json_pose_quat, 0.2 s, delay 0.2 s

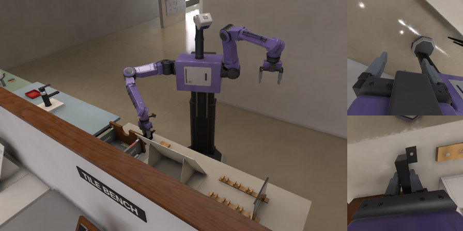R 452 -321 57, 0 1 -100, 35 94 1, 28. L 346 466 498, 0 0 -100, 0 -100 0, 94. Base. Camera 1714 300 1157, -79 -25 -56, -26 96 -6
{"right": {"position": [0.452, -0.321, 0.057], "rotation": [0.001, -0.178, -0.984, -0.003], "gripper": 0.028}, "left": {"position": [0.346, 0.466, 0.498], "rotation": [0.000, -1.000, 0.000, 0.000], "gripper": 0.094}, "base": [0.000, 0.000, 0.000]}

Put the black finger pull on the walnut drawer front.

{"right": {"position": [0.451, -0.321, 0.057], "gripper": 0.015}, "left": {"rotation": [0.000, -1.000, 0.000, -0.001]}}
